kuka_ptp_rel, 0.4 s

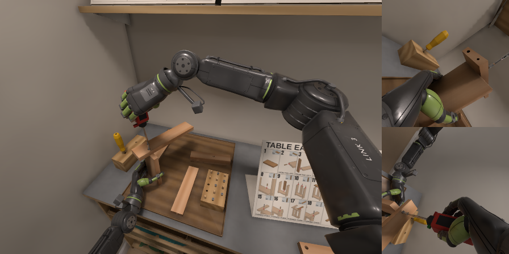R joints 101 25 -85 84 115 -50 -80, 550 48 366, 62 31 -72, -50 87 -6, 35, tips 12 21 124, 21 71 125, 5 71 125, -14 71 122, -28 70 109. L joints 12 16 -36 79 46 16 67, 558 40 81, 48 -87 9, -87 -49 -2, 82, tips 15 0 124, 21 -104 124, 3 -89 126, -12 -94 122, -28 -102 104. Torso joints 454. Base. Head -13 38. Camera 107 -19 636, 77 -17 -61, -22 -98 0

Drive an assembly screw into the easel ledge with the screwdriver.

R: PTP_REL {A1 -0.23, A2 -0.11, A3 -0.05, A4 -0.05, A5 -0.17, A6 0.17, A7 -0.04}
R: GRIP(20.4)
L: GRIP(66.8)
